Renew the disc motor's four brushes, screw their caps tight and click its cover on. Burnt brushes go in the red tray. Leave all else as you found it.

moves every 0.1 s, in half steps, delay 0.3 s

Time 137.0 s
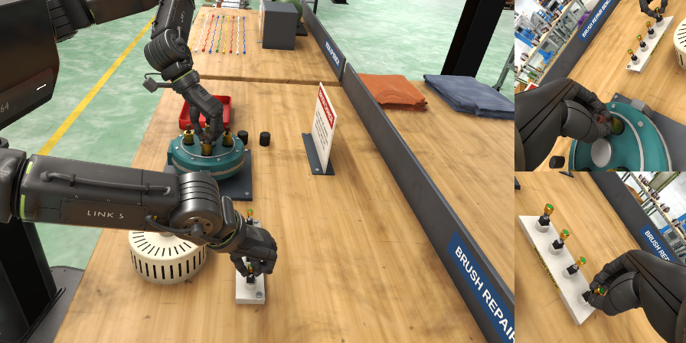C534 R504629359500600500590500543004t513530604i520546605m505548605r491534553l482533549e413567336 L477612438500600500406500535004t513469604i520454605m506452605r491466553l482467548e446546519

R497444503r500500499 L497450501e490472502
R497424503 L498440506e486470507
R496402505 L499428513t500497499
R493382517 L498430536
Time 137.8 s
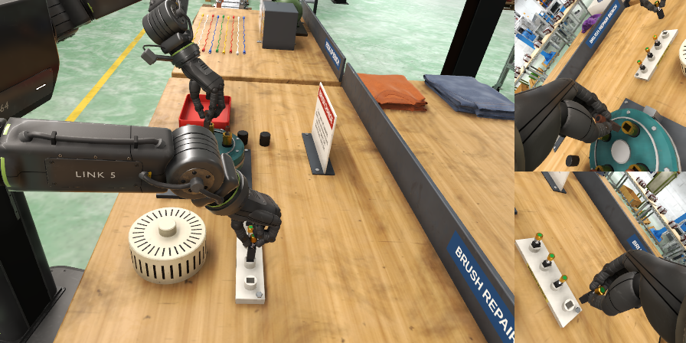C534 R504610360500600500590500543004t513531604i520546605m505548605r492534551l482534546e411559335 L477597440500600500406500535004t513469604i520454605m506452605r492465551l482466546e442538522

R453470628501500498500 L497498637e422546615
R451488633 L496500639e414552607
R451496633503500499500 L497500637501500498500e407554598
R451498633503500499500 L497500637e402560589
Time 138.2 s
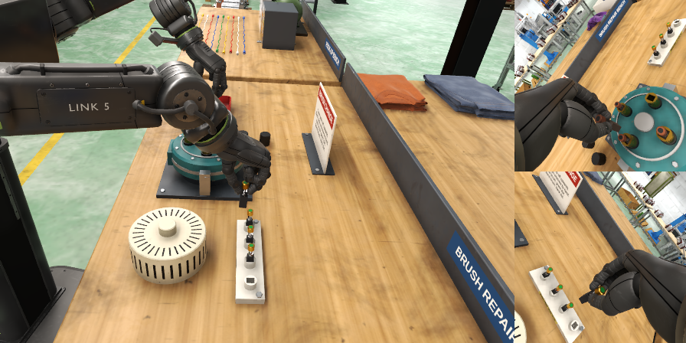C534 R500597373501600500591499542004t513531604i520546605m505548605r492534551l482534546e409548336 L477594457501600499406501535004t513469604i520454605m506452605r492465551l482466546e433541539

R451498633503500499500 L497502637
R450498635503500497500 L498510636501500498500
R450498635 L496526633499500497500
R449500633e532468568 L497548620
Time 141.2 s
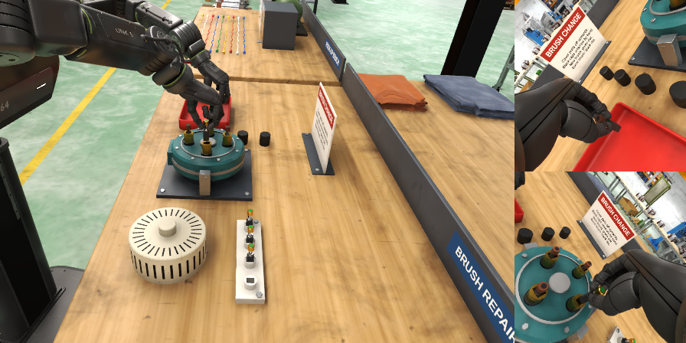C534 R477603438505600502591495542004t513531604i520546605m505548605r492534551l482534546e422535362 L476623513505600498407505536003t513469604i520454605m506452605r492465551l482466546e393570568

R496508498t500502499 L499512497
R497510497 L498512499
R498510499e502500505 L498512499
R498510499t500502500m500498500 L496512498
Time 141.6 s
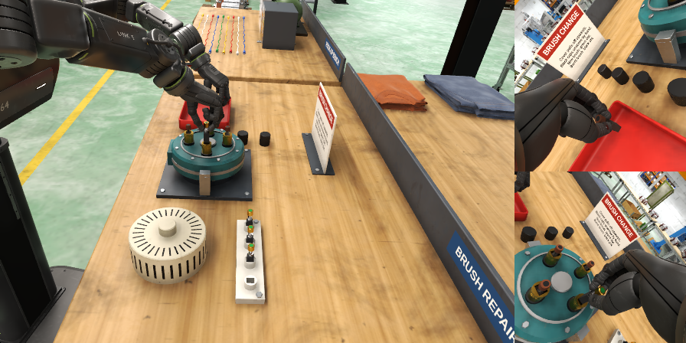C534 R477605438505600501589495545004t512530604i520546605m505548605r492534551l482534546e422536362 L476626513505600498407505536003t513469604i520454605m506452605r492465551l482466546e394570568

R498510499 L496512498
R496512498 L496512498
R497512497m500498499 L498510499
R497512497i499499500 L498510499
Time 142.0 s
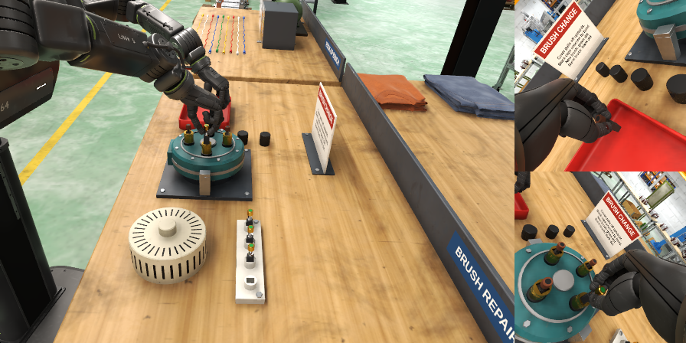C534 R477606438505600501589495545003t512531604i520546605m505548605r492534551l482534546e422537363 L476628513505600498407505536003t513469604i520454605m506452605r492465551l482466546e394570568

R498512499 L498510499
R498512499 L498512499
R496512498t501503499i500499500 L499510497t500498499m500501500
R496512498 L497508497t500499500i500501500
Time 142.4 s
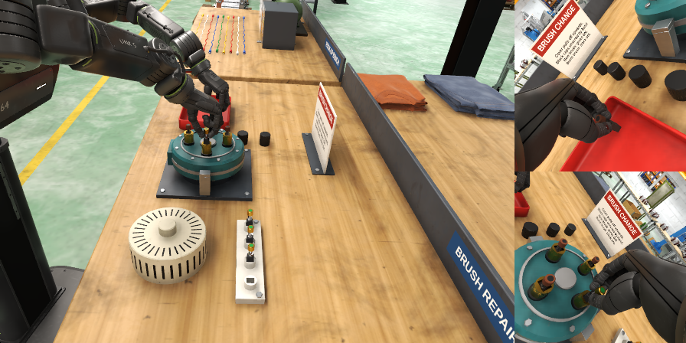C534 R477609438505600501589495545003t512531604i520546605m505547605r492534551l482534546e423538363 L476630513505600498407505535003t513469604i520454605m506452605r492465551l482466546e395570568

R496510498t500502500 L497504497500498500500t500501500i500499500m500499500
Rt500501500m500499500 L496500498t500501500i500498500
Rt500499500i500501500m500501500 L498498499500500500500t500502500i500497500m500498500
R498500499t500498500i500502500 Lt500503500i500497500m500497500
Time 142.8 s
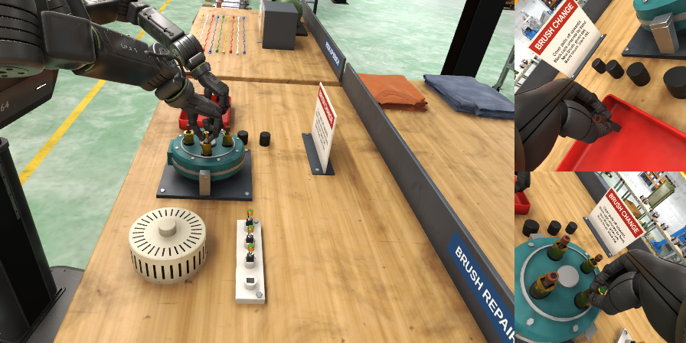C534 R477611438505600501589495545003t513531604i520546605m505547605r492534551l482534546e424539363 L476632513505600498407505535004t513469604i520454605m506452605r492465551l482466546e396570568

Rt500498500i500503500m500502500 Lt500506500i500493500m500494500r500500501l500500501
Rt500497500i500503500m500503500 Li500493500r500500502
Rt500495500i500507500m500506500r500500501 Lr500501502l500500501
Rt500495500r500500502l500500501 L496498498r500501502l500500501
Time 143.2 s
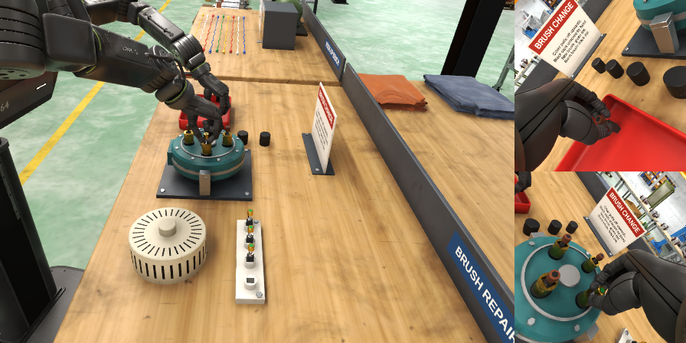C534 R477612438505600501589495545006t513529604i520547605m505548605r492534551l482534546e424540363 L476632513505600498407505535010t513472604i520451605m506449605r492465551l482466546e396570568

Ri500505500m500504500r500499502 Lr500500502l500500501
Rr500499503l500500501 Lr500500502l500500501
Rr500500502l500500501 Ll500500501
R497488497r500500502l500500501 L498488499l500500501
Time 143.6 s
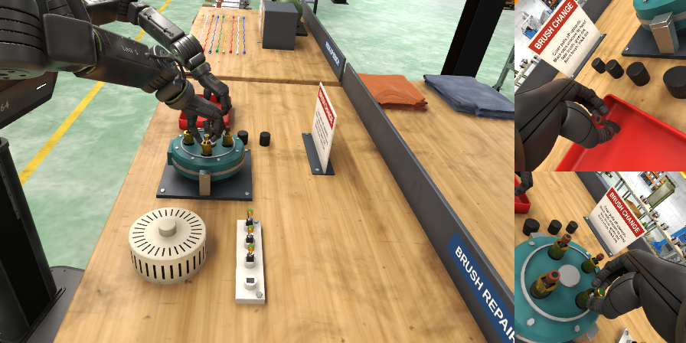C534 R477612438505600501589495545017t512524604i520554605m505554605r492534552l482534547e424540363 L476632513505600498407505535019t513476604i520445605m506445605r492466554l482466548e396570568

R497466497l500500501 L498468499
R500446489500502500500 L497436497
R506436474500506500500l500500501e479464489 L499400493l501501501
R518444447500516500500l501499502 L500376478
R534464413500528500500 L504364458501500503500
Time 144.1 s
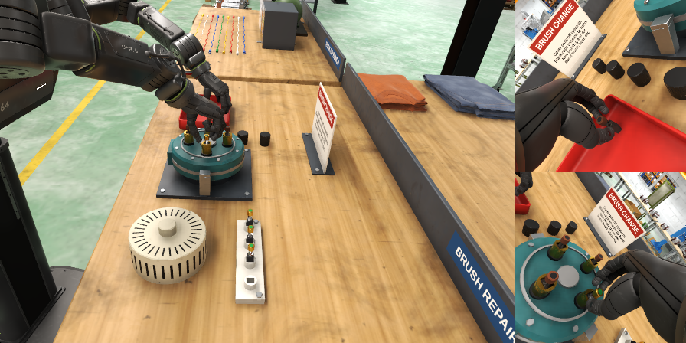C534 R477611438505600501589495545019t512523604i520555605m505555605r492534555l482534548e423539363 L476632513505600498407505535019t513476604i520445605m506445605r492466555l482467549e395570568

R548484381499538502500 L510376428
R556496361501544503500e477508451 L516396398
R560500352500546504500e477508456 L522426375501500503500
R559500349499546502500e479510461 L524456358501500503500
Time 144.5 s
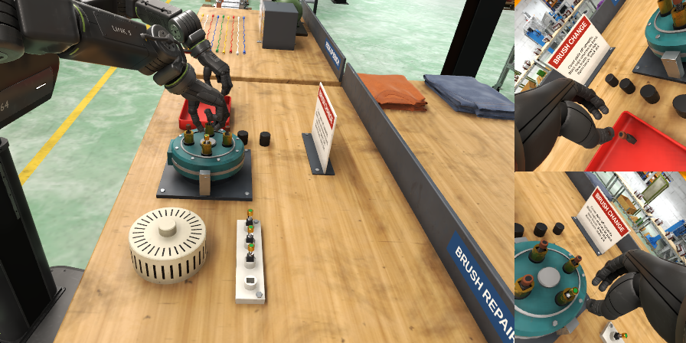C534 R479601433505600501592495540019t512523604i520555605m505555605r492534555l482533550e419534359 L477616512505600498407506535019t513476604i520445605m506445605r492466555l482467550e395569568

R559498349499548502500e484514465 L526476350501500503500
R559498349499548502500e490518472 L525490346
R557508353499550502500e497522481 L524496345499500502500e616456393
R554524360499552502500 L523500347499500502500e607468384
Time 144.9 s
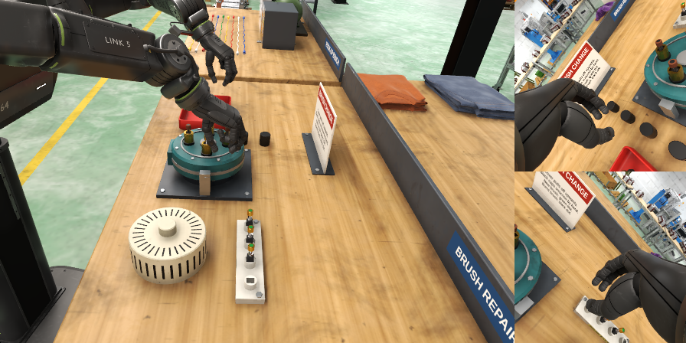C534 R490601408503600500599497513019t512523604i520555605m505555605r492534555l482533550e415535351 L481599492503600499406503535019t513476604i520445605m506445605r492466555l482467550e411558561

R544552384499552502500e519552495 L523502358499500502500e594478385
R533582416499550502500 L519504378e574484396
R519594449499544502500 L513514412e550492421
R507586479500534500500 L506524448500500500500
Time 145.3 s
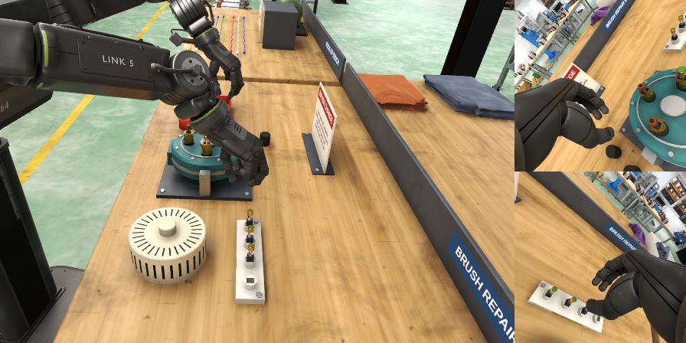C534 R500602383501600500599499485019t512523604i520555605m505555605r492534555l482533550e414539347 L485598467501600500406501535019t513476604i520445605m506445605r492466555l482467550e431549545

R500560496500522500500 L500528478
R497532503
R497512503 L498508499
L498502499
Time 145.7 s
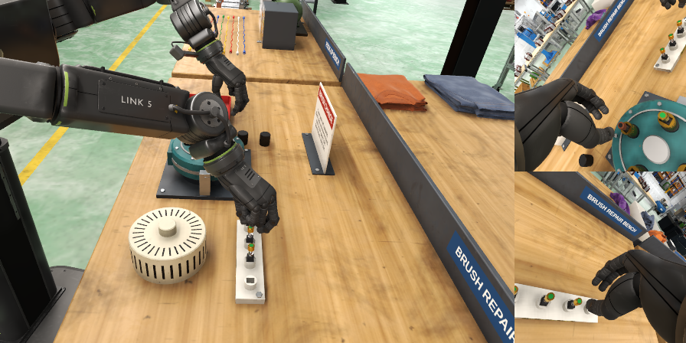C534 R505616372499600500592501460020t512523604i520555605m505555605r492534555l482533550e418547348 L488600450500600500406500535019t513476604i520445605m506445605r492466555l482467550e441547530

hold
hold
hold
hold
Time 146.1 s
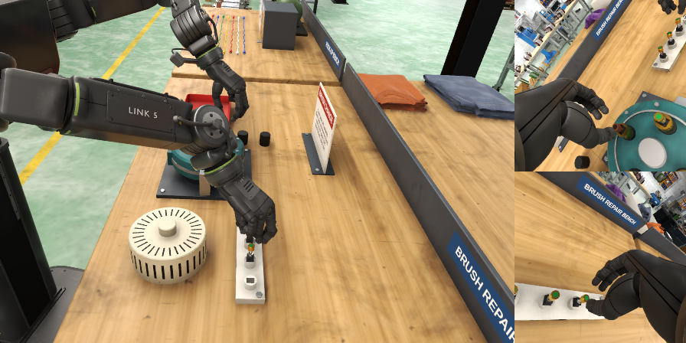C534 R505620372500600500590501456020t512523604i520555605m505555605r492534555l482533550e420550349 L488602449500600500406500535019t513476604i520445605m506445605r492466555l482467550e442548529

R497498503 L497500503
hold
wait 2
R497498501
L497498501
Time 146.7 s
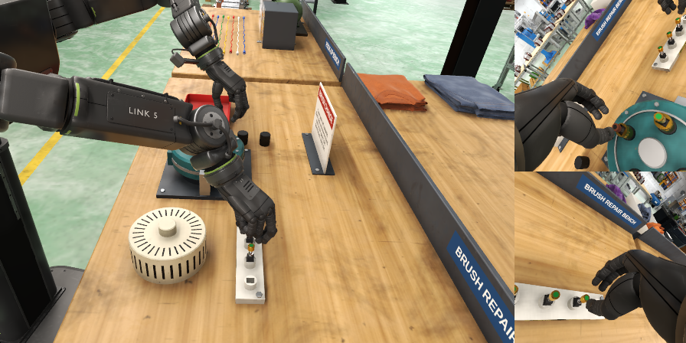C534 R505620372500600500590500456020t512523604i520555605m505555605r492534555l482533550e420550349 L488602449500600500406500535019t513476604i520445605m506445605r492466555l482467550e442548529

hold
R497500501 L497500501
R496512498 L496512500
R494528498e504528495 L493526501
R494540498e505540493 L493538501
R494544498e505544493 L496542500
R496538498e506532500 L497538501
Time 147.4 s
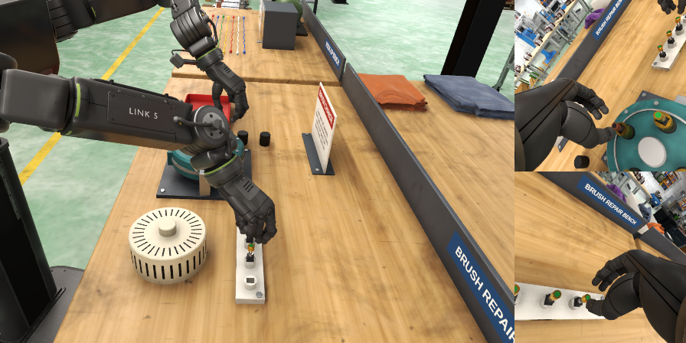C534 R504621372500600500590500456020t512523604i520555605m505555605r492534555l482533550e420550349 L488603449500600500406500535019t513476604i520445605m506445605r492466555l482467550e442549529

R497530501t500502500i500498500m500498500 L497530501t500499500i500503500m500502500
R497518501t500504500i500496500m500496500 Lt500497500i500505500m500504500
Rt500504500i500496500m500496500 L497508501i500505500
Rt500504500i500496500m500495500 Lt500497501i500505500m500504501
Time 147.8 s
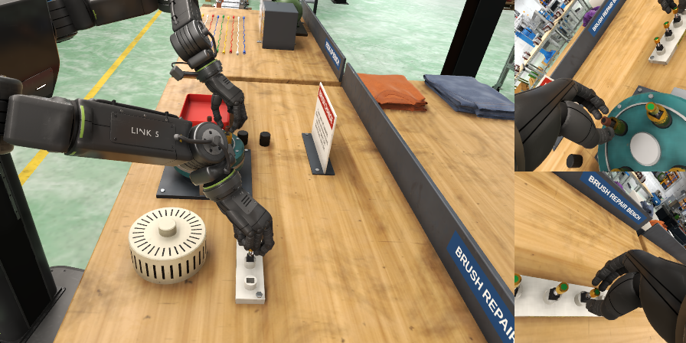C534 R504628372499600500590501456019t512523604i520555605m505555605r492534555l482533550e420556348 L488610450500600500406500535019t513476604i520445605m506445605r492466555l482467550e443552529

Rt500504500i500496500m500495500 Lt500497501i500504500m500504501
Rt500504500i500496500 Lt500496500m500504500
Rt500503499i500498499m500499499l500500499 Lt500497499i500503499
Rt500504499i500498499m500499499r500500498l500500498 Lt500495499i499504499m500503499r500500498l500499499
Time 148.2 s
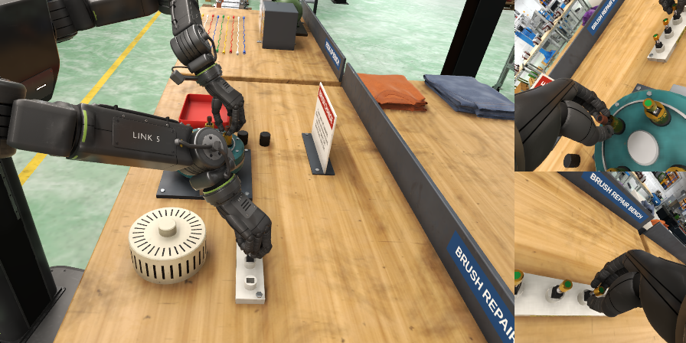C534 R504629372500600500590500456011t513527604i520551605m505551605r492534555l482533550e421557348 L488612450500600500406500535012t513474604i520450606m506449605r492466555l482467550e443553529

Rm500498500 Lt500498500i500501500m500501500r500500501l500500501
Ri500498500m500498500r500500497l500500498 Lt500497499i500501499m500502499r500499500l500500501
Rl500500498 Lt500496499i500502499r500500499l500500499
R498490499 L498490499i499503499m500503499r500500497
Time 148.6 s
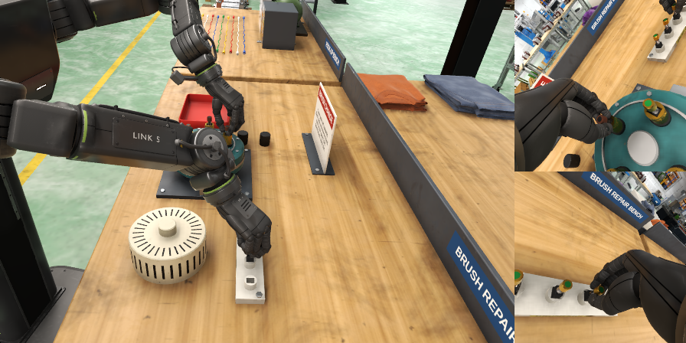C534 R504630372500600500590500456004t513531604i520548605m505548604r492534554l482533549e421557348 L488612450500600500406500535005t513470604i520453605m506453605r492466555l482467549e443553529

R498476499r500501499l500501499 L496476498t500496499l500500498
R497458501t501503499m500498499r500501499 L496460498r500500498l500500498
R496446500 L496448500r500499498
R495426502 L495436507
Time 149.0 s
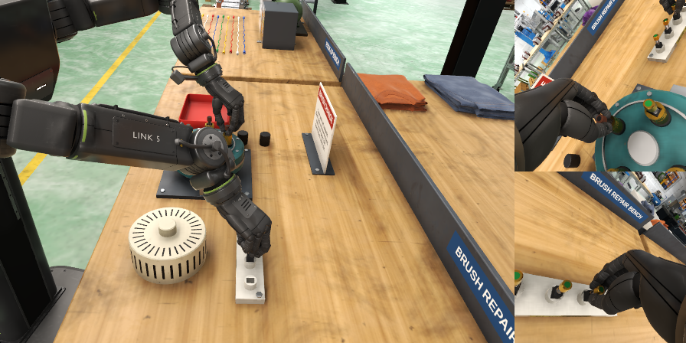C534 R504629372500600500590500456004t512531604i520548605m505547605r492533552l482533547e421557348 L488611450500600500406500535004t513470604i520453605m506453605r492466553l482467549e443553529

R497404503500498500500i499498499e488456497 L492424514t500497499e484466513
R496384516500492500500e485446500 L485428537
R492376534498482499500e484446502 L473448569i500501500m499501500r500500501
R485388557499470497500e487450505 L463472599
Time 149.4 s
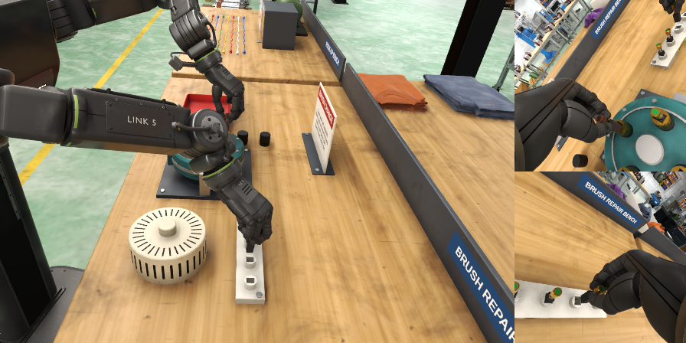C534 R504620372500600500590500456003t513532604i520548605m505547605r492534551l482534547e419553347 L488603450500600500406500535004t513470604i520454605m506454605r492465551l482467547e442550530

R481414577499462497500 L454488620499500497500
R481442587501456498500 L450496629t500498499m500501499
R479468591500452500500 L449500633
R479484591500452500500 L448502634500500500500t500499500l500500501
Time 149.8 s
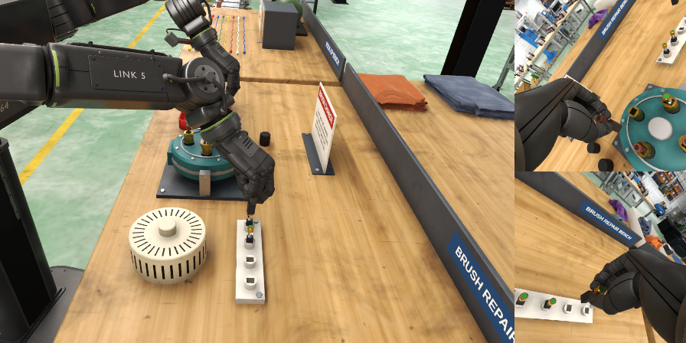C534 R503601378501600500594499466003t513531604i520547605m505546605r492534551l482534547e416544346 L483594461501600500406501535004t513469604i520453606m505454606r492465552l482467547e435547539

R479494591501452498500 L448502634500500500500t501497499i499503499
R477498590501452498500e513502516 L449510633501500498500t501496499m500502499l501500500
R477498590501452498500e514504519 L450522629r500500499
R477498590501452498500e515504521 L455546618501500498500l500499499
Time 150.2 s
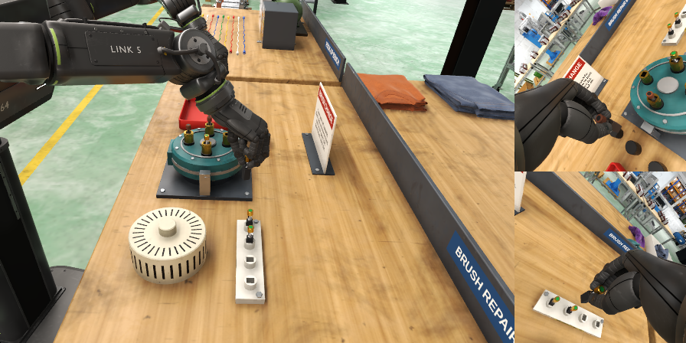C534 R500595393501600499600499492003t513531604i520547605m505546605r492534551l482534547e416541348 L475594483502600499406502535004t513470604i520453605m505454605r492465552l482467547e418554557

R479500591501452498500e519510523 L459574602499500497500
R480500589503452499500e520512524 L468600576t500496499m500501500e404556518
R480500589503452499500e522514526 L477616549e433538509
R478500588503452499500t499502500e523516529 L487612527501500498500e464522502
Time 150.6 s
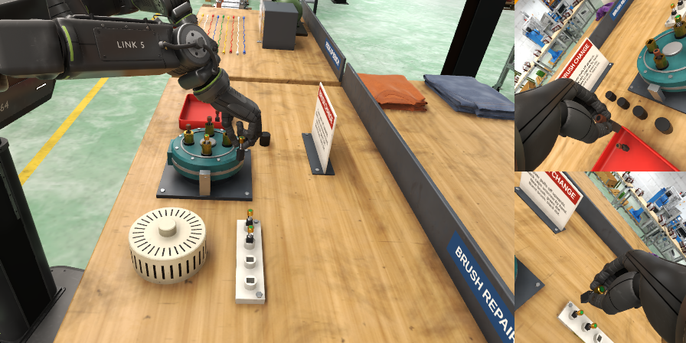C534 R497595407502600500599498516003t513531604i520547605m505546605r492534551l482534547e418541351 L469597502503600499406504535003t513469604i520454605m505454605r492465552l482467547e396566567

R480498589503452499500e523518533 L492592510e485508500
R478498588503452499500 L495562502
R477498590503450499500
R477498590503450499500
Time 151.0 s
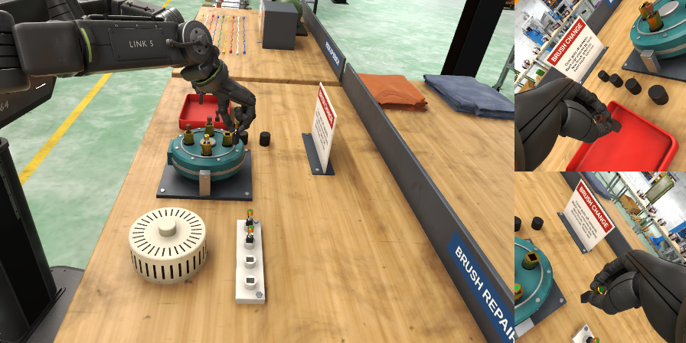C534 R493595424503600501589497546003t513531604i519547605m505546605r492534551l482534547e422543355 L465617513505600498407505535003t513469604i520454605m505454605r492465551l482466547e383574569

R478500588503452499500
R481510577503452497500t501503499i500499500
R486526559503454497500
R488538538503460499500
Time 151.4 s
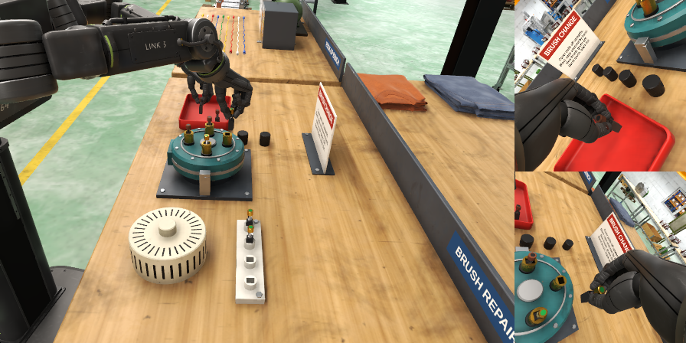C534 R490595437503600502575497567003t512531604i519547605m505546605r492534551l482534547e426547361 L464623513505600498407505535003t513469604i520454605m505454605r492465551l482466547e382574570

R492542518503468499500
R496532505501478498500e506530507
R496520498
hold
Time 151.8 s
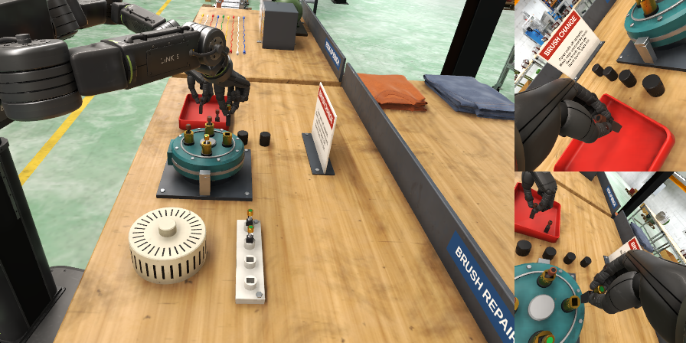C534 R488599449502600504552495585003t513531604i520548605m505546605r492534551l482534547e430554368 L464623513505600498407505535003t513469604i520454605m505454605r492465551l482466547e382574570

Lt500497499i500503499m500502499
hold
R498498499
hold
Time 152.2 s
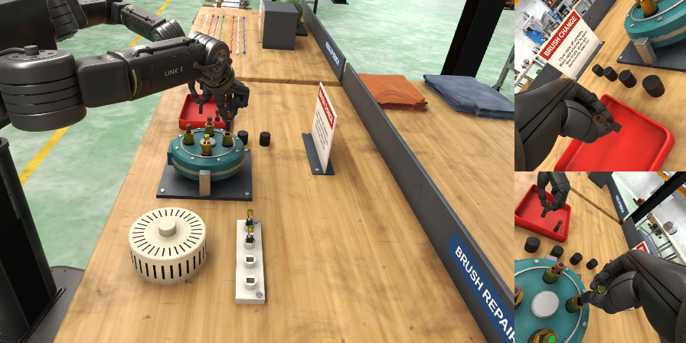C534 R488603450503600505546495589003t513531604i520548605m505546605r492534551l482534547e430558368 L464623513505600498407505535003t513469604i520454605m505454605r492465551l482466547e382574570

hold
hold
L499498497
hold
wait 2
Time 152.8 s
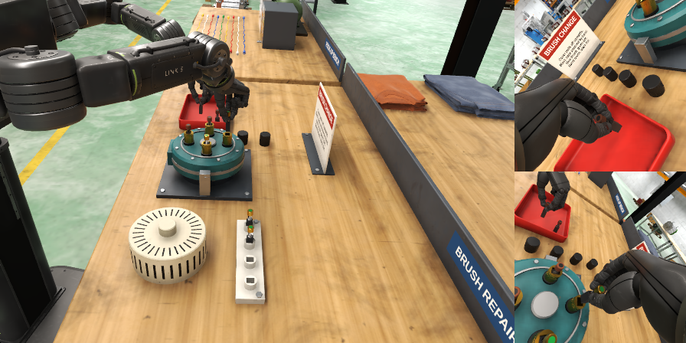C534 R488603450503600505546495589003t513531604i520548605m505546605r492534551l482534547e430558368 L464623513505600498407505535003t513469604i520454605m505454605r492465551l482466547e382574570

R497500497502502501500
R497502497502508505500 L497502497
R498506495503516508500 L497506497
R498506495501514507500 L497510497
R500506496 L498512499
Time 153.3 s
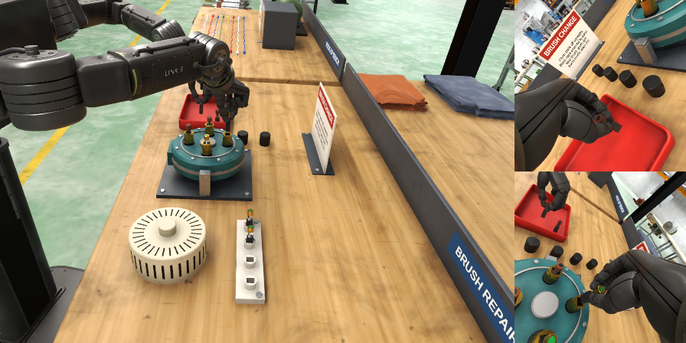C534 R488603450503600505546495589003t513531604i520548605m505546605r492534551l482534547e430558368 L464623513505600498407505535003t513469604i520454605m505454605r492465551l482466547e382574569

R499506497 L498512499
R498506499 L498512499
R496508498 L498512499
R496510498 L496512498
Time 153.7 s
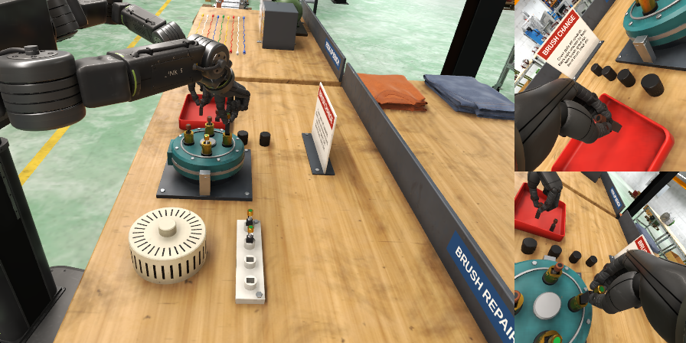C534 R488604449499600506553496585003t513531604i520548605m505546605r492534551l482534547e430558368 L464625513505600498407505535003t513469604i520454605m505454605r492465551l482466547e383574569

R496512498 L496512498
R496512498 L496512498
R496510498 L498512499
R496510498 L498512499
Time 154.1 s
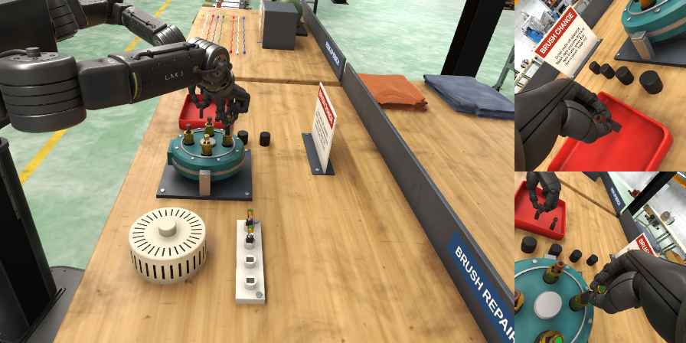C534 R488606449499600506553496585003t513531604i520548605m505546605r492534551l482534547e430559368 L465627513505600498407505535003t513469604i520454605m505454605r492465551l482466547e383574569

R497512497 L498510499
R499512497 L499510497
R499512497 L497510497
R498512499 L497512497i499502499
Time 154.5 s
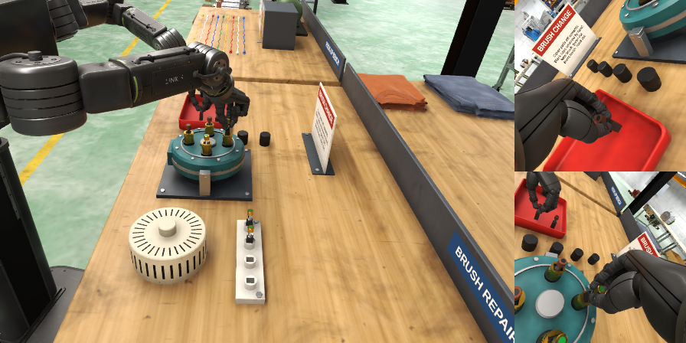C534 R488608449499600506553496585003t513531604i520548605m505546605r492534551l482534547e431560368 L464630513505600498407505535003t513469604i520454605m505454605r492465551l482466547e384573569

R496512498 Lt500499500i500499500m500499500
R496510498t500502499i500499500 Lt500504500i500494500m500494500r500500502l501501502
R496506498t500501500m500499500 Lt500507500i501491500m500491500
Rt500499500i500501500m500501500 L498498499t500507500i500492500m500492500l500501502
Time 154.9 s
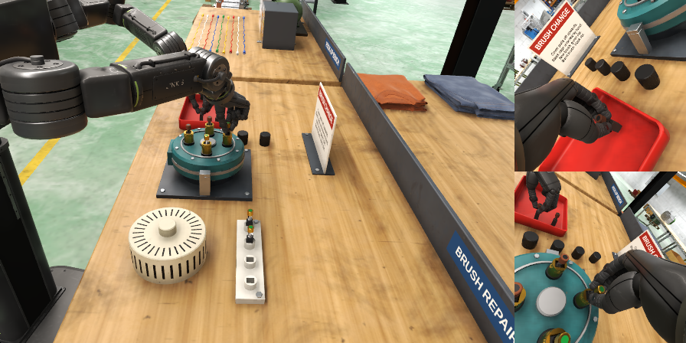C534 R488610449499600506553496585003t513531604i520548605m505546605r492534551l482534547e431561368 L464632513505600498407505535003t512469604i520454605m505454605r492465551l482466547e384573569

Rt500499500i500502500m500502500 Lr500500502
Rt500498500i500503500m500503500 Ll500500502
Rt500497500i500503500m500503500
Rt500494500i500505500m500506500r500500501 Lr500501501
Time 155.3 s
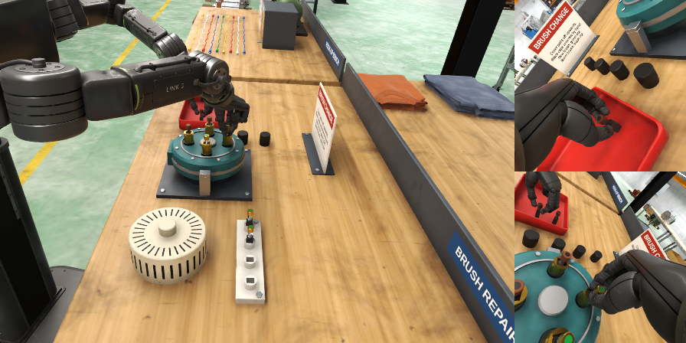C534 R488612449499600506553496585004t513531604i520548605m505547605r492534551l482534547e431562368 L464632513505600498407505535016t512475604i521446605m505446605r492465553l482467549e384573569

Ri500505500m500506500r500500502l500500501
Rt500496500
Rr500500502l500500501
Rr500500502l500500501
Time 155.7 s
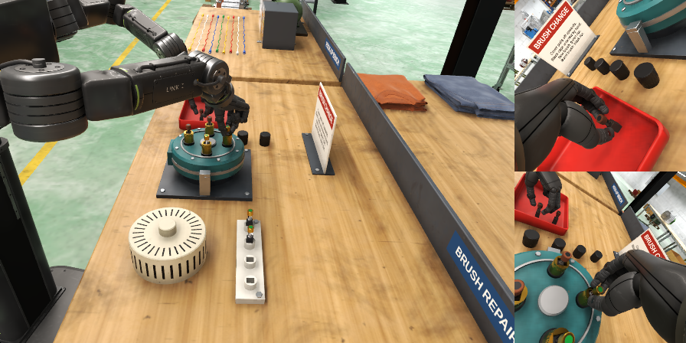C534 R488612449499600506553496585011t513527604i520552605m505551605r492534552l482534547e431562368 L465632513505600498407505535020t512477604i520444605m505444605r492466555l482467550e384573569

Rl500500501
hold
R497500497r500500501l500500501
Rl501499502
hold
R497498497
hold
